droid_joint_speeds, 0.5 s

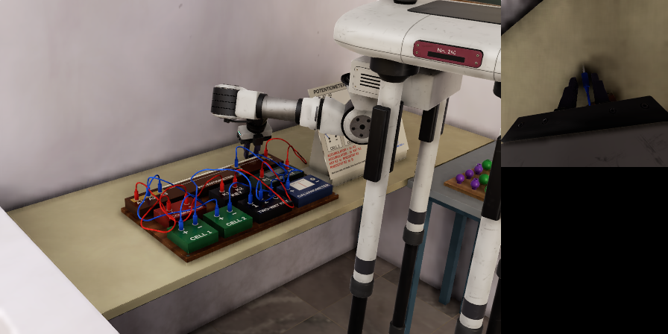R joints -26 92 109 100 105 57 -50, 768 -232 827, 27 -19 -94, -51 -86 2, 27. Torso joints 672. Base. Camera -393 1315 1676, 54 -72 -42, -79 -61 3

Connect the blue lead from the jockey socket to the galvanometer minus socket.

[0.01, 0.00, 0.01, -0.01, 0.01, 0.00, 0.00, 1.00, 0.000, 0.000, 0.000, 0.000]
